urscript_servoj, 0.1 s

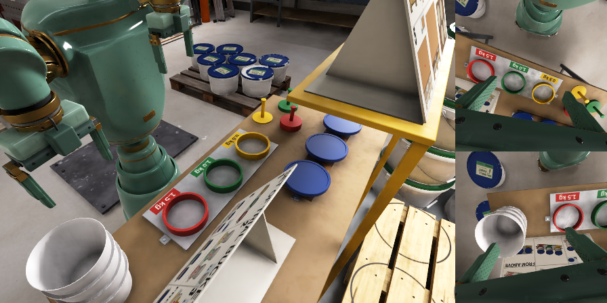R joints 143 73 -121 109 148 -122 76, 410 -396 1120, 0 0 -100, 0 100 0, 110. L joints 136 11 -97 103 158 -100 118, 348 -13 1174, 0 0 -100, 0 100 0, 110. Torso joints 326. Base. Camera 789 -514 1432, -37 63 -68, 88 48 -4
servoj([2.4930, 1.2664, -2.1067, 1.9048, 2.5841, -2.1240, 1.3274]) # right
rq_move(0) # right
servoj([2.3793, 0.1963, -1.6960, 1.8028, 2.7661, -1.7490, 2.0629]) # left
rq_move(0) # left
set_torso([0.326])
set_base([0.000, 0.000, 0.0000])

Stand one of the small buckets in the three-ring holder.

servoj([2.4931, 1.2676, -2.1068, 1.9046, 2.5838, -2.1247, 1.3264]) # right
servoj([2.3798, 0.1946, -1.6958, 1.8019, 2.7664, -1.7490, 2.0635]) # left
set_base([0.003, 0.019, -0.0910])
